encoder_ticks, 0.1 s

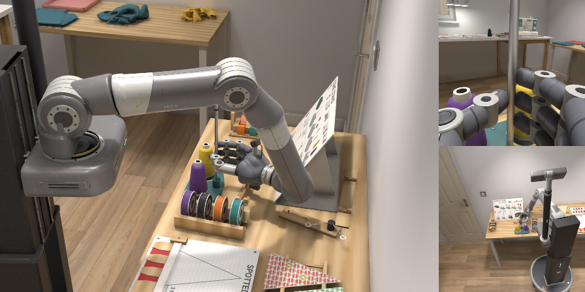R joints -4 77 11 79 1 121 -107, 408 289 133, -79 61 -3, 61 79 -2, 3, tips 0 -15 175, 30 11 178, 0 12 178, -30 12 177. Torso joints 900. Base. Camera 416 -1146 1010, 0 86 -51, 100 1 1
1998,2930,2169,2950,2064,3430,832,3,0,-15,175,30,11,178,0,12,178,-30,12,177,900,0,0,2048

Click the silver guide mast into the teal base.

1998,2939,2168,2943,2064,3427,832,0,0,16,158,30,-6,170,0,-5,170,-30,-4,171,900,0,0,2048
